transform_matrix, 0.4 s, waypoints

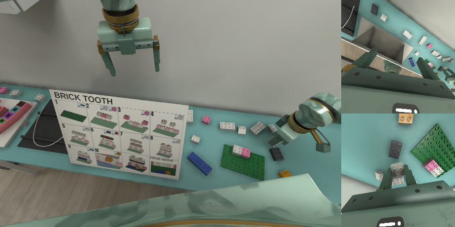R 288 -439 70, 1 0 -100, -43 90 -1, 30. L 464 36 326, 0 0 -100, 0 -100 0, 110. Base. Head -9 57. Camera 115 -10 622, 53 -8 -84, -15 -99 0
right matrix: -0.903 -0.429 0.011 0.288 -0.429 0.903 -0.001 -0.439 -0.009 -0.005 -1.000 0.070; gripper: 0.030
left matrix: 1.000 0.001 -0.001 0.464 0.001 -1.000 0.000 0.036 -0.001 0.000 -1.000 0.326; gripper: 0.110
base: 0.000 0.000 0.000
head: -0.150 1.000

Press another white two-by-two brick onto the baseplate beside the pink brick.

right matrix: -0.624 -0.781 0.005 0.265 -0.781 0.624 0.001 -0.384 -0.004 -0.003 -1.000 0.069; gripper: 0.021
left matrix: 1.000 0.000 0.000 0.464 0.000 -1.000 0.000 0.036 0.000 0.000 -1.000 0.326
